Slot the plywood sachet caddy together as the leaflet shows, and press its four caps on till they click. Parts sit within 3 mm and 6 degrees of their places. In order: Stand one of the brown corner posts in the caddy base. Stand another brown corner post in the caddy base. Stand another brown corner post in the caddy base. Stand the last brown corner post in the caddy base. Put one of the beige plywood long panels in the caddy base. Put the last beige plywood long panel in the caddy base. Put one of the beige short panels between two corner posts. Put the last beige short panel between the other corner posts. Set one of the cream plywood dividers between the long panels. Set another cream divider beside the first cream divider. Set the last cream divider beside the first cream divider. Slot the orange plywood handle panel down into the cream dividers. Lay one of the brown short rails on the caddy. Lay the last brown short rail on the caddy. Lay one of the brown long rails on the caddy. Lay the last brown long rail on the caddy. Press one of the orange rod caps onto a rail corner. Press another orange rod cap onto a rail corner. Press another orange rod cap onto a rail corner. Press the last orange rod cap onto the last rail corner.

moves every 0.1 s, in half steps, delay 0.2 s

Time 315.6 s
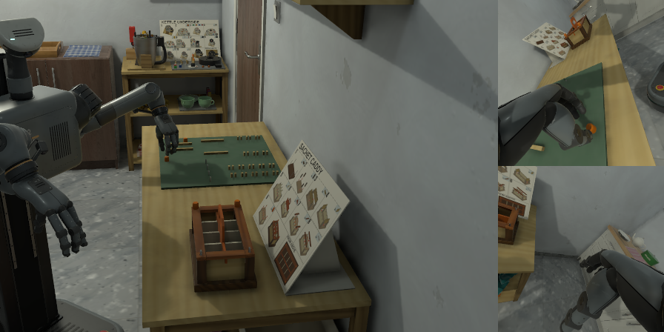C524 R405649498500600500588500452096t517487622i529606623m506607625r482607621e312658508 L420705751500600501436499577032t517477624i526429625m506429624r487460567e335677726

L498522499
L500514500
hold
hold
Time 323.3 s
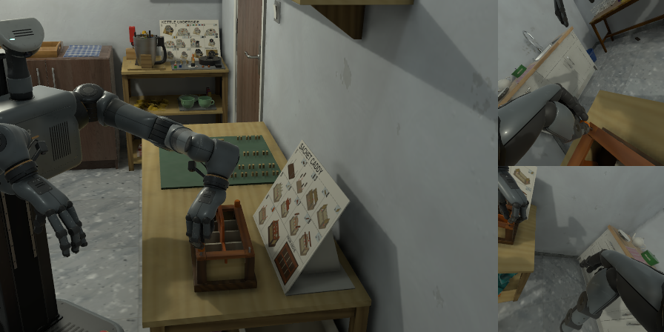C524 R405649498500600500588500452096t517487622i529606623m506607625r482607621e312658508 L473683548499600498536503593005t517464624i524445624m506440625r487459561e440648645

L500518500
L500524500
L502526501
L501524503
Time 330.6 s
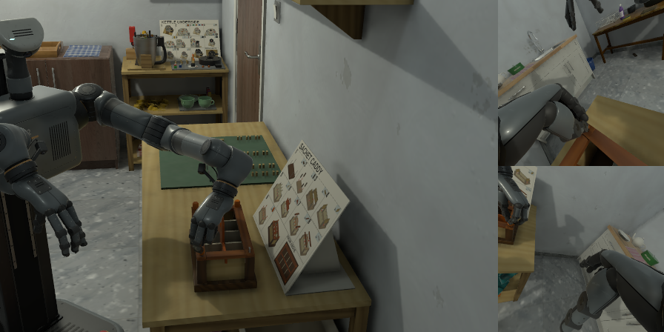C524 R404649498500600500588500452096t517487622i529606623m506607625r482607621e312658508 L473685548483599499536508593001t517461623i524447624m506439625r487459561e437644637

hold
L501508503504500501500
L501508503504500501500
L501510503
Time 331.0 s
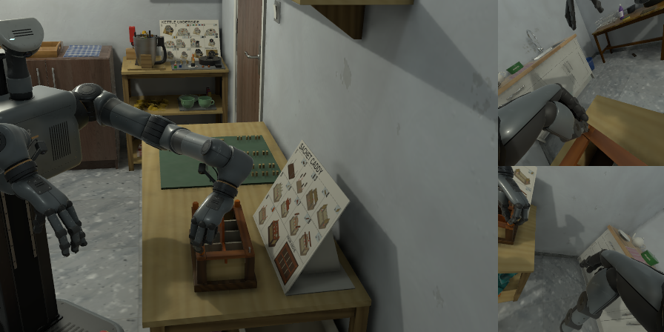C524 R404649498500600500588500452096t517487622i529606623m506607625r482607621e312658508 L473684548482598500536506593001t517461623i524447624m506438625r487459561e436643636

L501516503
L501522503
L503524503
L503526503504500501500
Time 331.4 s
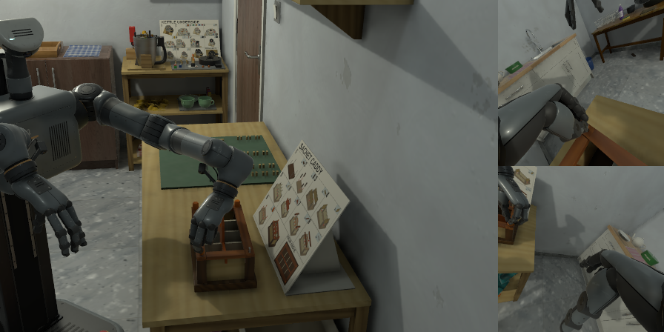C524 R404649498500600500588500452096t517487622i529606623m506607625r482607621e312657508 L473685548482598500536506593001t517461623i524447624m506438625r487459561e436642635

hold
hold
L503522503
L503518503
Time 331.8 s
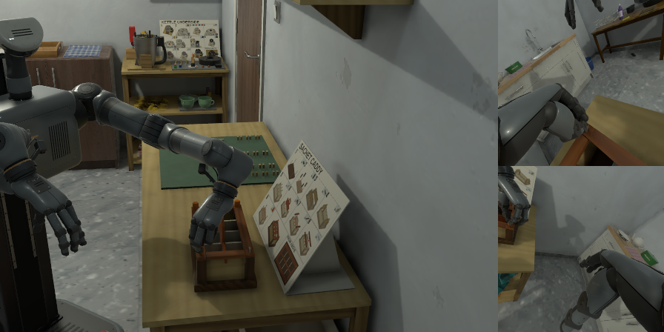C524 R404649498500600500588500452096t517487622i529606623m506607625r482607621e312658508 L473685548482598501536506593002t517461623i524447624m506438625r487459561e435642634

L503516503
hold
L503514503
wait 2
L503514505
hold
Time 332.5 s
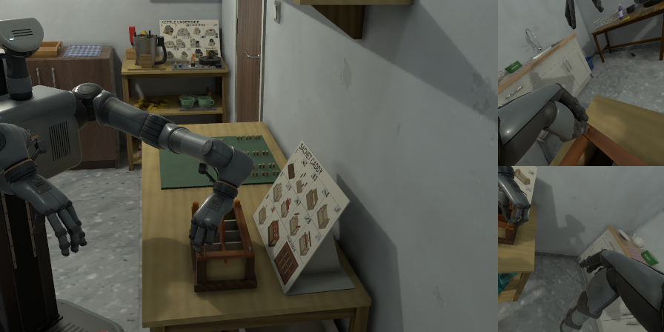C524 R404649498500600500588500452096t517487622i529606623m506607625r482607621e312658508 L473685548482598501536506593001t517461623i524447624m506438625r487459561e435642634

L502512507
hold
L501512509
L503510509
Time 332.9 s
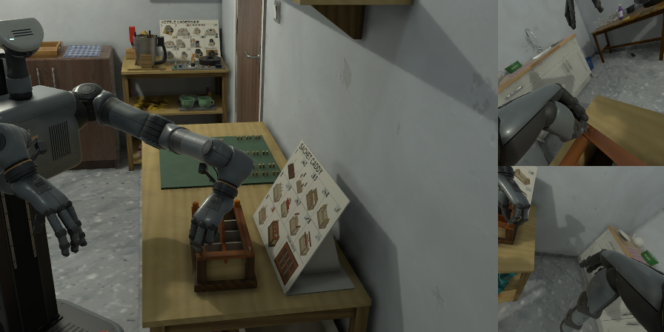C524 R404649498500600500588500452096t517487622i529606623m506607625r482607621e312658508 L473685548482598501536506593001t517460623i524447624m506438625r487459561e436643635

hold
Lt501498500
hold
hold
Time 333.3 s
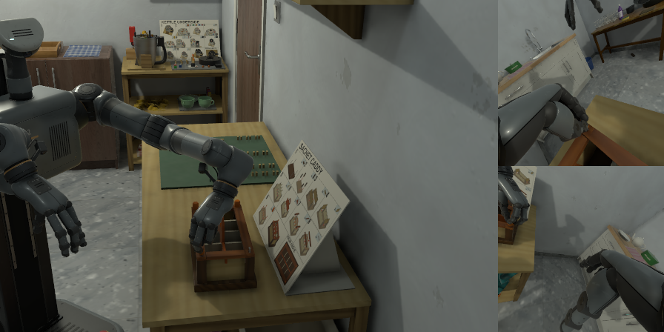C524 R404649497500600500588500452096t517487622i529606623m506607625r482607621e312658508 L473684548482598501536506593001t517459622i524447624m506437626r487459561e436643636

L502510507t500498499
L502508507
L504506508
L504504508i500500499m500508497
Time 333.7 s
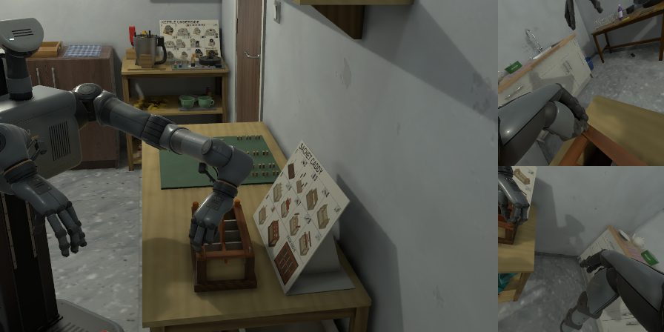C524 R404649497500600500588500452096t517487622i529606623m506607625r482607621e312657508 L473684548482598501536506593001t517460623i524447624m506437626r487459561e436643636

L502502507
L503502505m500507498
hold
hold
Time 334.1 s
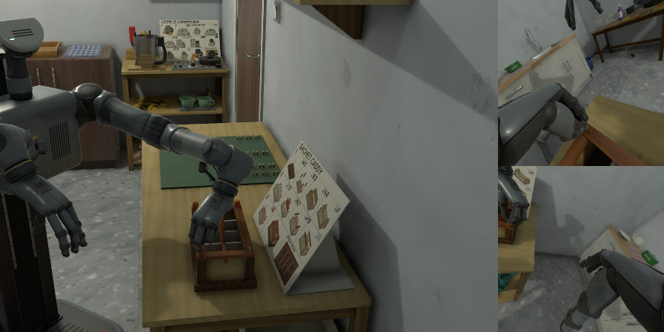C524 R404649498500600500588500452096t517487622i529606623m506607625r482607621e312658508 L473684549482598501536505593000t517460622i524446623m506440624r487459561e436643636

Li500501500m500503499
hold
R500500500
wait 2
L500500500t500502500i500497500m500500499r500500502
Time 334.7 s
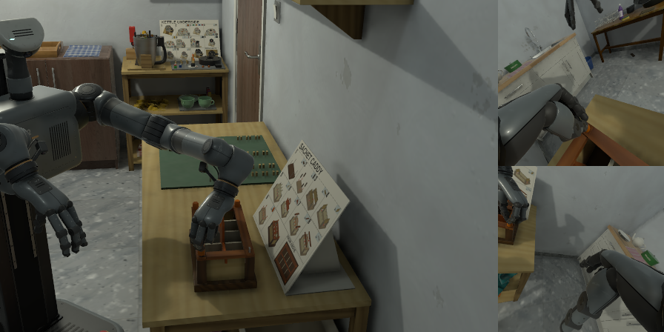C524 R404649498500600500588500452096t517487622i529606623m506607625r482607621e312658508 L474684549482598502536505593000t517459622i524446624m506442624r487459561e436643636

L501498503t500510501i501491501m500494500r500501504
R501500503 Lt500514501i501487501m500491500r500501505
Lt500513501i501489501m500492501r500501504
L498500499499500497500
